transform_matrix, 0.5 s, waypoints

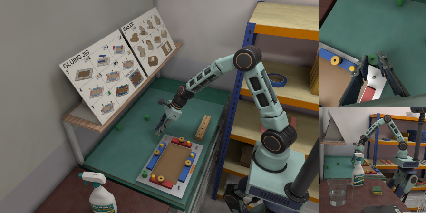R 606 -19 103, 44 31 -84, 60 -80 1, 25. Base. Camera 186 829 1010, 34 -71 -62, -91 -41 -3
matrix: 0.673 0.596 0.439 0.606 0.507 -0.803 0.313 -0.019 0.539 0.012 -0.842 0.103; gripper: 0.025
base: 0.000 0.000 0.000

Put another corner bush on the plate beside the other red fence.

matrix: 0.675 0.600 0.430 0.558 0.509 -0.800 0.317 -0.038 0.534 0.005 -0.846 0.104; gripper: 0.000
